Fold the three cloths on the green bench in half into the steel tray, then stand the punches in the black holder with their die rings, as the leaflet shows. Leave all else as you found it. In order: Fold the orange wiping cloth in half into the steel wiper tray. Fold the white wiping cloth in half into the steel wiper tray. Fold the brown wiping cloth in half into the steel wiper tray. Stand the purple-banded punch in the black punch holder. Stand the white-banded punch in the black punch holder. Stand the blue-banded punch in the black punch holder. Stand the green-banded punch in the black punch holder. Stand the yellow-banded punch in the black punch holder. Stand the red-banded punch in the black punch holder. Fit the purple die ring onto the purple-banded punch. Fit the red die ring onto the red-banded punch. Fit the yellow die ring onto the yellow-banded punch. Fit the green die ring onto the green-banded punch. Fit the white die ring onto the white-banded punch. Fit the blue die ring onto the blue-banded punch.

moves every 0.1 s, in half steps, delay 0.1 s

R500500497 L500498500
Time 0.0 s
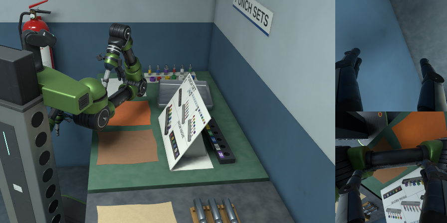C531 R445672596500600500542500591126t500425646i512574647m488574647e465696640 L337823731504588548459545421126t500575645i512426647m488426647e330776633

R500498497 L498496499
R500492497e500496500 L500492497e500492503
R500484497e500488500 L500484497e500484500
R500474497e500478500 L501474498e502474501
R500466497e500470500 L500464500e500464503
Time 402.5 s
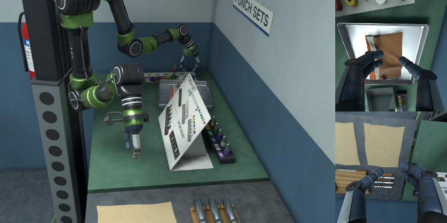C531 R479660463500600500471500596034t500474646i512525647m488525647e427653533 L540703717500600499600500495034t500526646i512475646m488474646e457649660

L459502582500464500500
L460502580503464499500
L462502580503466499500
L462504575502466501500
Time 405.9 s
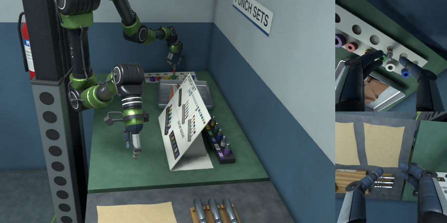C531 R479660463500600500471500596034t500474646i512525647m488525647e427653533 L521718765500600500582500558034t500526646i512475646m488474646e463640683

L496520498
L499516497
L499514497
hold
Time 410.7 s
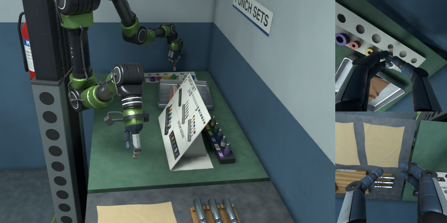C531 R479660463500600500471500596034t500474646i512525647m488525647e427653533 L521713764500600500582500558004t500510645i512487646m488490646e462641681

L505470476501510498500
L508460466500514500500
L509460460500518500500
L513466455500520500500
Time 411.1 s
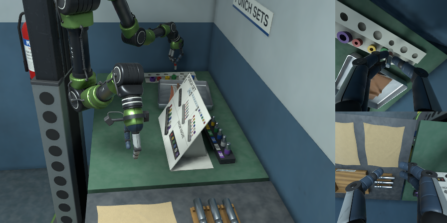C531 R479660463500600500471500596034t500474646i512525647m488525647e427653533 L522709761500600501585500553004t500510645i512487646m488490646e461642679

L516476450498522499500
L522482448498524499500
L523486445498526499500i500513495
L525488441500528500500
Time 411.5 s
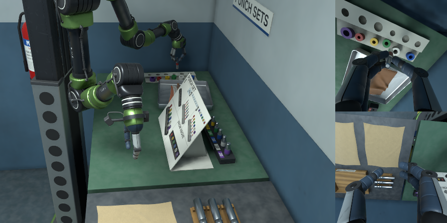C531 R479660463500600500471500596034t500474646i512525647m488525647e427653533 L525705753500600500591500542004t500510645i512487646m488490646e460644675

L529488438500530500500
L529490434500532500500
L531492433498532499500
L532492431498532499500
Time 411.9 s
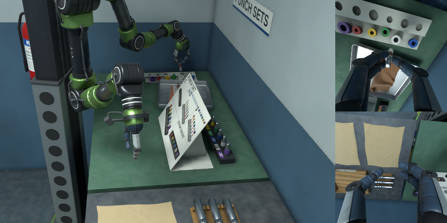C531 R479660463500600500471500596034t500474646i512525647m488525647e427653533 L530704743500600501596500526004t500510645i512487646m488490646e459646671

L533494429498534499500
L531494430500534500500
L531494430500536500500
L531494430500536500500
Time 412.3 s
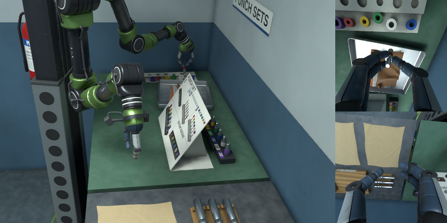C531 R479660463500600500471500596034t500474646i512525647m488525647e427653533 L536703732500600500600500508004t500510645i512487646m488490646e460647667

L531496430498538499500
L531496430498538499500
L531496430498540499500
L531496430500540500500t500489496i500514494m500508497
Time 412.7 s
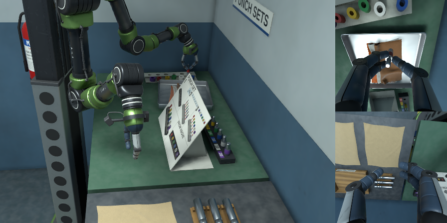C531 R479660463500600500471500596034t500474646i512525647m488525647e427653533 L541703721500600500599500487004t500510645i512487646m488490646e460648664

L531496430500540500500
L529496429500540500500
L530496428498540499500
L530496428498540499500
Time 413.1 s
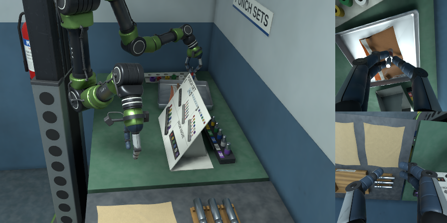C531 R479660463500600500471500596034t500474646i512525647m488525647e427653533 L546703709500600500594500465004t500510645i512487646m488491646e462648662

L530496428498542499500
L528498427500542500500
L526498426500542500500
L525498423500542500500
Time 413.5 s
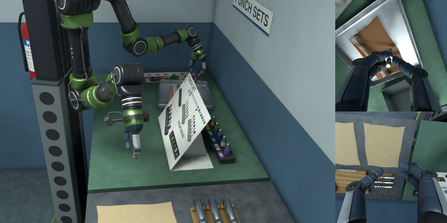C531 R479660463500600500471500596034t500474646i512525647m488525647e427653533 L551703698500600500583500444004t500510645i512487646m488491646e464648660

L526498421498542499500
L526498421498540499500
L524498420498540499500
L524500420498540499500
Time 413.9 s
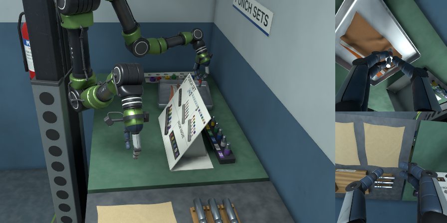C531 R479660463500600500471500596034t500474646i512525647m488525647e427653533 L556703685500600500568500426004t500510645i512487646m488491646e467647658

L525500419500540500500
L525502419500540500500
L522502420500540500500
L520504420498540499500
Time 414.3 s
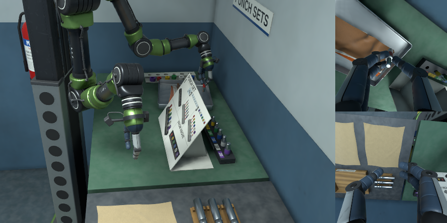C531 R479660463500600500471500596034t500474646i512525647m488525647e427653533 L560703672500600500549500413004t500510645i512487646m488491646e471646656

L517502421498538499500
L514504422498538499500
L512504423500538500500
L509504424500536500500
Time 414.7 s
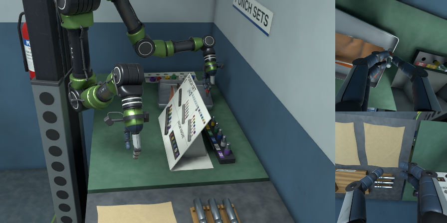C531 R479660463500600500471500596034t500474646i512525647m488525647e427653533 L563704659500600500529500404004t500510645i512487646m488491646e474645653

L505504427500536500500
L502506429498534499500
L499508430498534499500
L497508431500532500500
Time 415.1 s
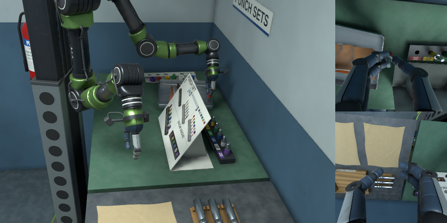C531 R479660463500600500471500596034t500474646i512525647m488525647e427653533 L565705647500600500510500400004t500510645i512487646m488491646e478644650

L495508435500530500500
L494510436500530500500
L493512438498528499500
L492514440498528499500
